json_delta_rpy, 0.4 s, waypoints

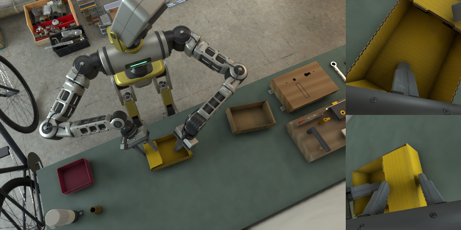R 449 -81 67, 60 34 -73, 0 -91 -42, 55. L 471 43 18, 17 -51 -84, -95 -32 0, 0. Base. Camera 740 -31 1081, -38 10 -92, 33 94 -4

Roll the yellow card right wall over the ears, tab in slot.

{"right": {"position": {"x": -2.5, "y": -0.1, "z": -26.1}, "rotation": {"roll": -18.1, "pitch": -2.3, "yaw": -0.2}, "grip": 0.40}, "left": {"position": {"x": -0.3, "y": -0.4, "z": -8.8}, "rotation": {"roll": 0.6, "pitch": 0.5, "yaw": 0.2}}}
